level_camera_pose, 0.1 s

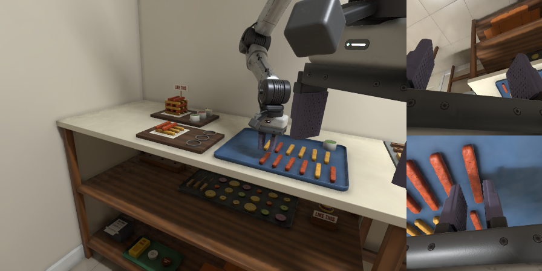R 216 289 705, 0 100 0, -86 0 52, 24. L 143 80 208, 0 100 0, -44 0 90, 94. Base. Camera 346, 1 35 94, 100 -4 0
R554572426500600500414500552024 L536520302500600500456500590094 B500500500

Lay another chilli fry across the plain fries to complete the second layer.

R554574426500600500414500552024
